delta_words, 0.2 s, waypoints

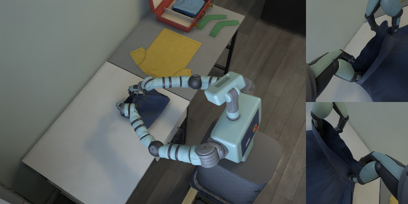R -236 1783 1134, -13 99 4, -94 -14 31, 15, tips 12 25 105, 18 52 105, 3 52 105. L -307 1783 1020, -10 99 10, 69 14 -71, 14, tips 12 -26 105, 18 -52 106, 4 -53 106. Base. Camera 1955, -5 86 51, 100 6 0

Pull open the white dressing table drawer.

R left 2 away 1 tipleft 1 open 13t501493500i500509500m500509500 L left 2 away 2 tipaway 1 tipleft 1 open 14t500508500i500491500m500491500 B500500500
